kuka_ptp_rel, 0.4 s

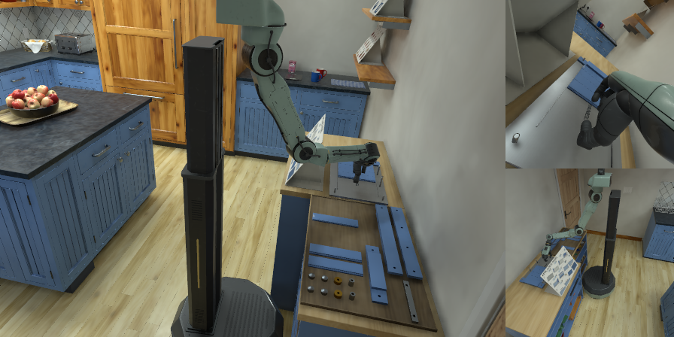R joints -24 23 66 41 -68 -69, 560 372 71, 2 13 -99, 10 99 13, 31, tips 21 22 130, 22 91 131, 8 53 90, -13 48 80. Torso joints 835. Base. Camera 179 -1194 912, -8 87 -48, 99 12 6

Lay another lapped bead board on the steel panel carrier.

PTP_REL {A1 7.87, A2 -8.05, A3 12.04, A4 -0.90, A5 -8.77, A6 -3.06}
GRIP(30.7)
